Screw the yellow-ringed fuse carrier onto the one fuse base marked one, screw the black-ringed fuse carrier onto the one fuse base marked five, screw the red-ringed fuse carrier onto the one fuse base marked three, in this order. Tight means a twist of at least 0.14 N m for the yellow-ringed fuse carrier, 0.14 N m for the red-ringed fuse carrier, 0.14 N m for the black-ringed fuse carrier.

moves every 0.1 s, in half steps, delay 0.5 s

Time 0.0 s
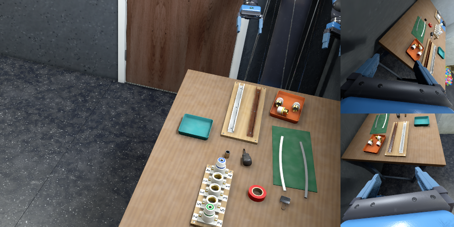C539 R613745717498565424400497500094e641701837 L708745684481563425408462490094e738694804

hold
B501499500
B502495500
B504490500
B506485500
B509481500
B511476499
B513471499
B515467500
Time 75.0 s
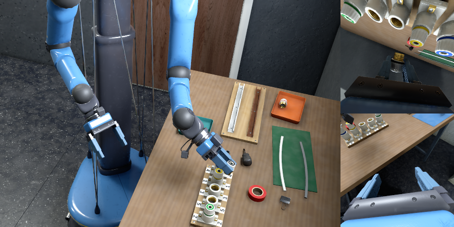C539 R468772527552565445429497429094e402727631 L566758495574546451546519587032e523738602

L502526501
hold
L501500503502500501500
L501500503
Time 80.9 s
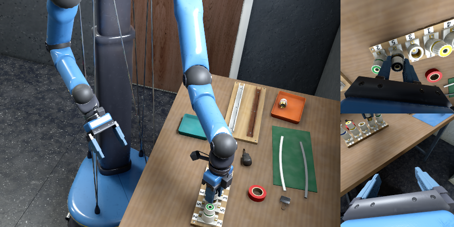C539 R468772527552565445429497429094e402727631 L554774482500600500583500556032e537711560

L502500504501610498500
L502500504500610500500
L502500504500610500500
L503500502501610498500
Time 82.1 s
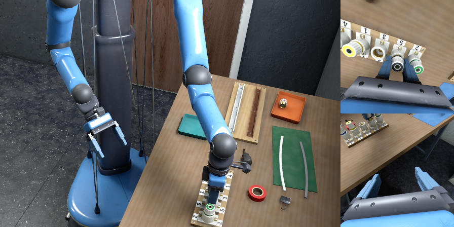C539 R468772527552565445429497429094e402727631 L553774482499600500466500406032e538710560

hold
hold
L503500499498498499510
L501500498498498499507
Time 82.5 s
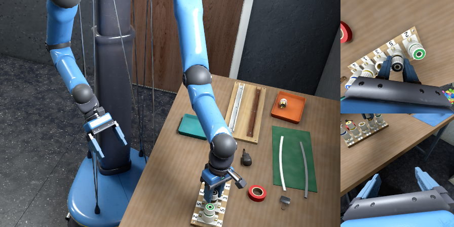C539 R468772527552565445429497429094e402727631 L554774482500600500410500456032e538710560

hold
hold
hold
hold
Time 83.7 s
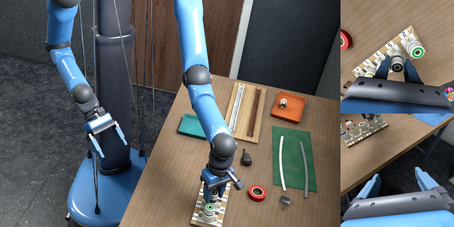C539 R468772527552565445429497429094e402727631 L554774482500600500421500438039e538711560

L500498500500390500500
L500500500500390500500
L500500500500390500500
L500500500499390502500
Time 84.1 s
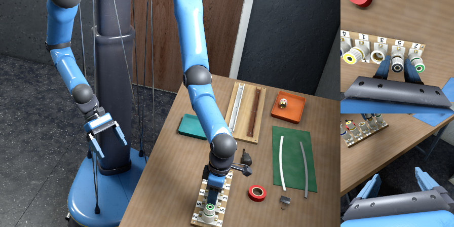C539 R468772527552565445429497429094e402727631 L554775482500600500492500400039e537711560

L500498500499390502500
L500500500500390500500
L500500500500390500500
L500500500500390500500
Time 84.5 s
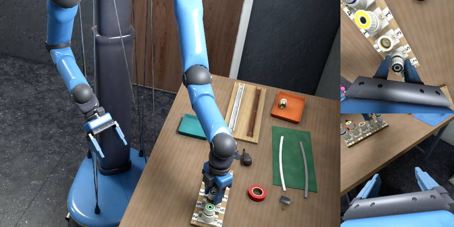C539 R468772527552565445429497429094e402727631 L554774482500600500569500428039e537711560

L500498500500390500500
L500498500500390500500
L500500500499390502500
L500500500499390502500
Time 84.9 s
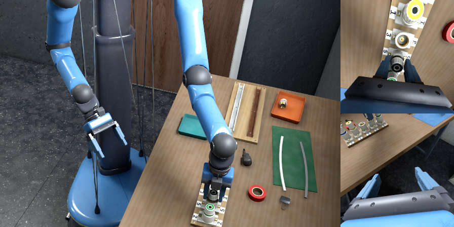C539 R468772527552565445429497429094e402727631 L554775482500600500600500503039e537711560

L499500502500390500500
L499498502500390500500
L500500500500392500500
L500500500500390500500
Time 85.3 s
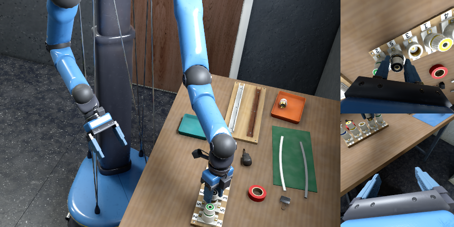C539 R468772527552565445429497429094e402727631 L554774482500600500565500576039e537711560

L500498500500390500500
L500500500500390500500
L500500500500390500500
L500500500500390500500
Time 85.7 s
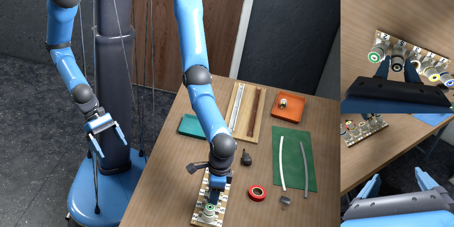C539 R468772527552565445429497429094e402727631 L554774482500600500487500599039e537711560

L500498500500398500500
L500498500500436500500
hold
hold
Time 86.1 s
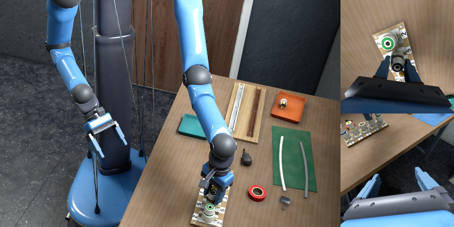C539 R468772527552565445429497429094e402727631 L554775482500600500417500556039e538710560

L499500502500500500500
hold
L500500500
hold
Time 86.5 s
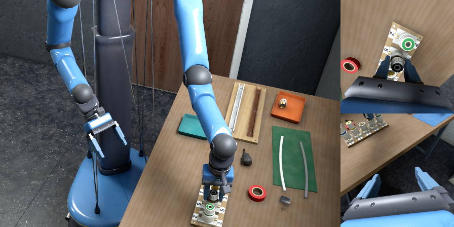C539 R468772527552565445429497429094e402727631 L554774482500600500400500500039e538710560

L500500500500500500460
hold
hold
hold
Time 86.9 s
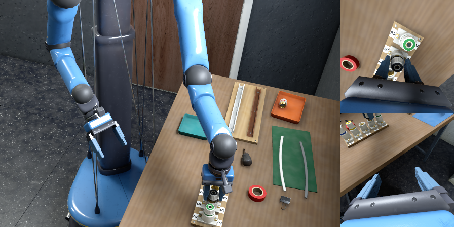C539 R468772527552565445429497429094e402727631 L554774482500600500400500500039e538710560

hold
hold
L502498501500508500500
L500500500500546500500
L500500500500588500500
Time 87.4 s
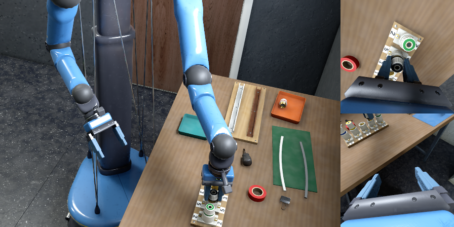C539 R468772527552565445429497429094e402727631 L554774482500600500400500500033e538710560

L500500500499606502500
L500500500499610502500
L500500500500610500500
L500500500500610500500
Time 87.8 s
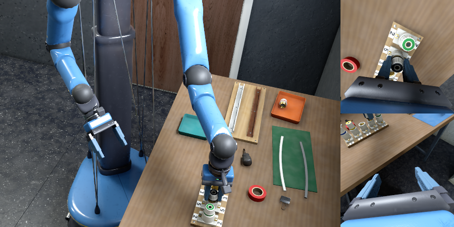C539 R468772527552565445429497429094e402727631 L554775482500600501401500515032e538710560

L500500500500610500500
L500500500500610500500
L500500500500610500500
L500500500500610500500
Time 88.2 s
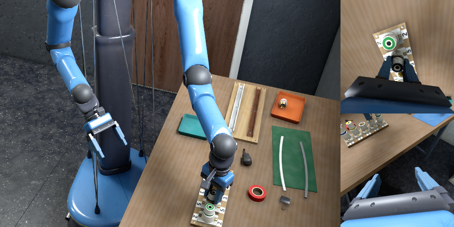C539 R468772527552565445429497429094e402727631 L554775482500600500444500583032e538710560

L500500500500610500500
L500500500500610500500
L502500501500610500500
L502500501502610501500
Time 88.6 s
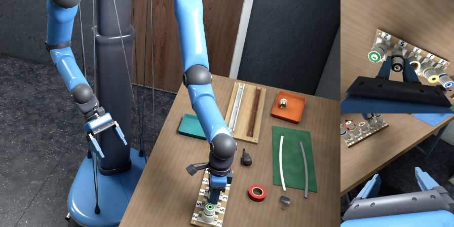C539 R468772527552565445429497429094e402727631 L554775482500600500524500597032e538710560

L500500500502610501500
L500500500500610500500
L500500500499610502500
L502500501499610502500
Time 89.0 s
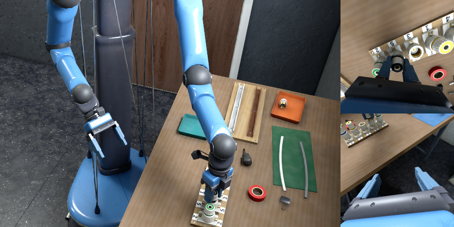C539 R468772527552565445429497429094e402727631 L554775482500600500588500548032e538710560

L502500501500610500500
L502500501500610500500
L500500500500610500500
L500500500500610500500
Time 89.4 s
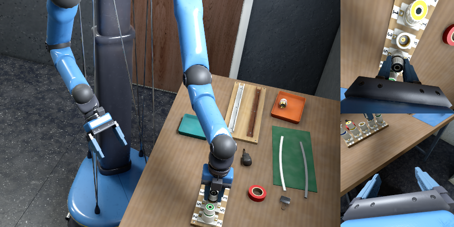C539 R468772527552565445429497429094e402727631 L554775482500600501594500467032e538710560

L502500501500612500500
L502500501500610500500
L502500501500610500500
L502500501500610500500
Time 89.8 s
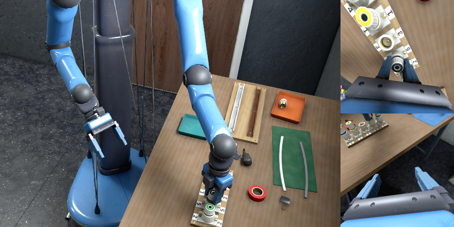C539 R468772527552565445429497429094e402727631 L554775482500600500538500408032e538710560

L500500500500610500500
L500500500500602500500
L500500500500564500500
L502500501500522500500
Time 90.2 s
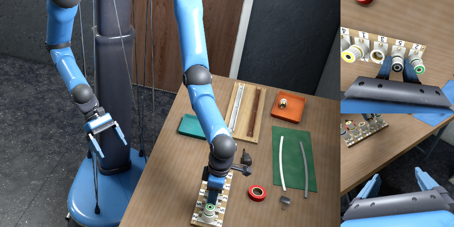C539 R468772527552565445429497429094e402727631 L554775482500600500457500410032e538710560

L502498501500504500500
hold
L500498500500500500510
L500498500500500500507
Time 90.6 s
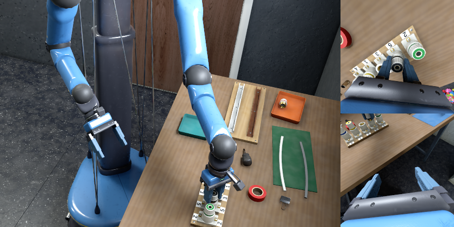C539 R468772527552565445429497429094e402727631 L554775482500600500409500458032e537710560

hold
hold
L500500500500492500500
L500500500500452500500
L500500500500412500500
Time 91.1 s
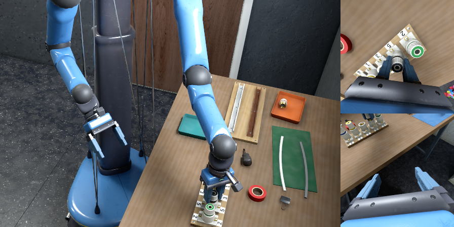C539 R468772527552565445429497429094e402727631 L554775482500600500409500460032e537710560

L499500502500394500500
L499500502500390500500
L500500500500390500500
L500500500500390500500
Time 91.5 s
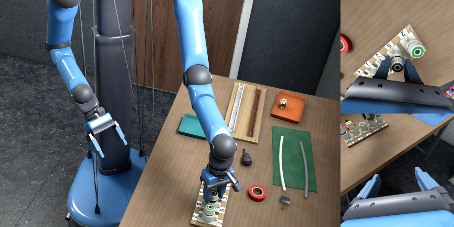C539 R468772527552565445429497429094e402727631 L554775482500600500412500453039e538710560

L500498500500390500500
L500498500500390500500
L500500500500390500500
L500500500500392500500
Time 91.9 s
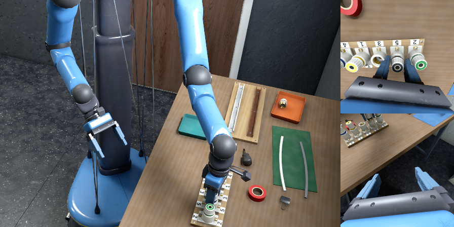C539 R468772527552565445429497429094e402727631 L554775482500600500472500404039e538710560

L500500500500390500500
L500498500500390500500
L499498502500390500500
L499500502500390500500
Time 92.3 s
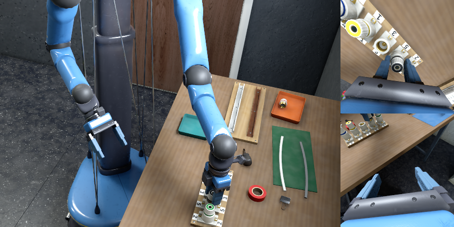C539 R468772527552565445429497429094e402727631 L554775482500600500553500415039e538710560

L500500500502390501500
L500500500502390501500
L500500500500390500500
L500500500500390500500
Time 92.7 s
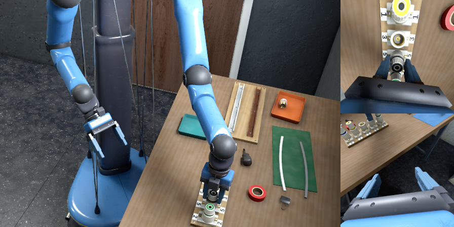C539 R468772527552565445429497429094e402727631 L554775482500600500598500482039e538710560

L500498500500392500500
L502498501500390500500
L501500503500390500500
L500500500500390500500
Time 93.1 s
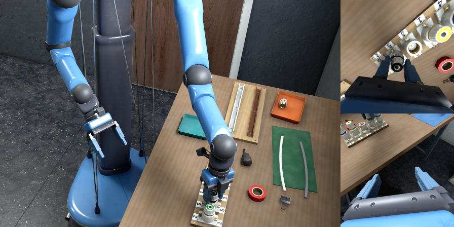C539 R468772527552565445429497429094e402727631 L554775482500600501579500561039e538710560

L500500500501390498500
L500498500501390498500
L498498499500390500500
L500500500498390499500
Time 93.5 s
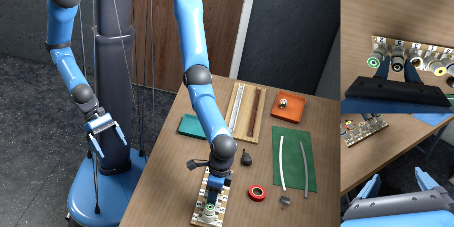C539 R468772527552565445429497429094e402727631 L554775482499600500508500600039e538710560

L500500500498390499500
L500500500500400500500
L500500500500438500500
L500500500500478500500
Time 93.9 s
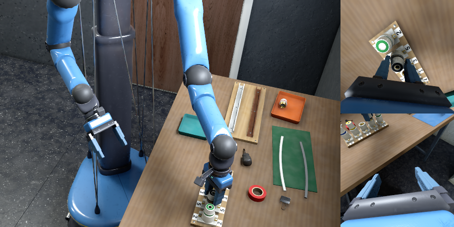C539 R468772527552565445429497429094e402727631 L554775482500600501431499572039e538710560

hold
L500498500
hold
hold
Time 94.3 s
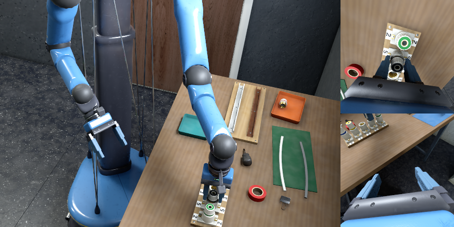C539 R468772527552565445429497429094e402727631 L554775482500600500400500505039e538710560

L500500500500500500460
hold
hold
hold
hold
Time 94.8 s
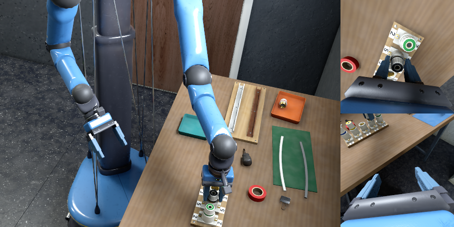C539 R468772527552565445429497429094e402727631 L554775482500600500400500501039e538710560

hold
L500500500500524500500
L500500500500570500500
L500500500500600500500
L500500500500608500500
L500500500500610500500
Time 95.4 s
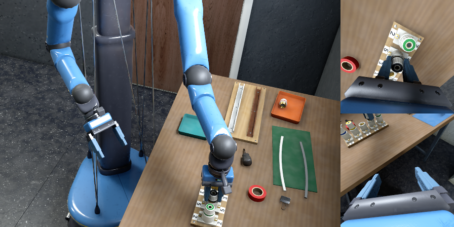C539 R468772527552565445429497429094e402727631 L554775482500600500400500501032e538710560

L500500500500610500500
L500500500500610500500
L500500500500610500500
L500500500500610500500
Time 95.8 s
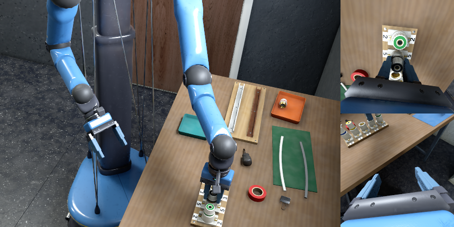C539 R468772527552565445429497429094e402727631 L554775482500600500415500553032e538710560

L500500500500610500500
L500500500500610500500
L500500500500610500500
L500500500500610500500
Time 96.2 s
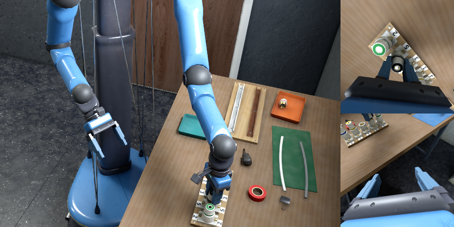C539 R468772527552565445429497429094e402727631 L554776482500600500483500598032e538710560

L500500500500610500500
L500500500500610500500
L500500500500610500500
L500500500500610500500
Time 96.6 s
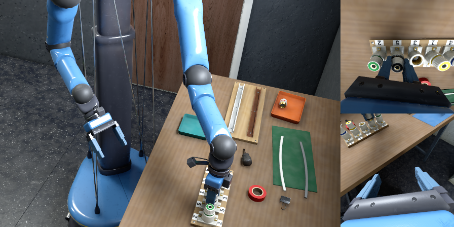C539 R468772527552565445429497429094e402727631 L554776482500600500561500579032e538710560

L500500500500610500500
L500500500500612500500
L500500500500610500500
L500500500500610500500
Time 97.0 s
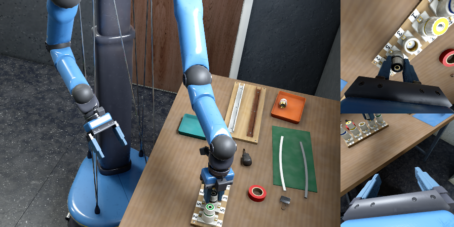C539 R468772527552565445429497429094e402727631 L554776482500600500600500507032e538710560

L500500500500610500500
L500500500500610500500
L500500500500610500500
L500500500500610500500
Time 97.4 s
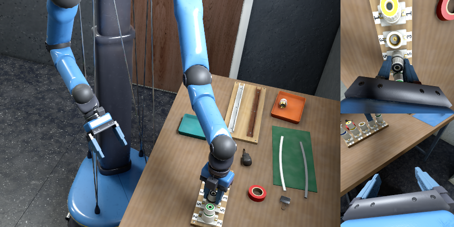C539 R468772527552565445429497429094e402727631 L554776482500600500572500430032e538710560

L500500500500610500500
L500500500500610500500
L500500500500610500500
L500500500500584500500
